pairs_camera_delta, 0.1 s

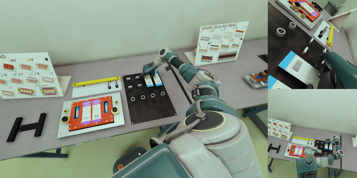R 104 -86 824, -2 56 83, -97 17 -14, 26, tips 16 18 107, 16 76 108, 6 44 67, -10 41 60, -21 41 54. Base. Head -30 56. Camera 1541, 0 -55 -83

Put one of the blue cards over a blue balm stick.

position x=-1 y=-1 z=-3 grip=-14 thumb thumb_x=+0 thumb_y=+3 thumb_z=+0 index index_x=+0 index_y=-3 index_z=-1 middle middle_x=+0 middle_y=+0 middle_z=+0 ring ring_x=+0 ring_y=+0 ring_z=+0 little little_x=+0 little_y=+0 little_z=+0 | base forward=+0 left=+0 turn_left=+0.0 | head pan=+0.2 tilt=-0.1
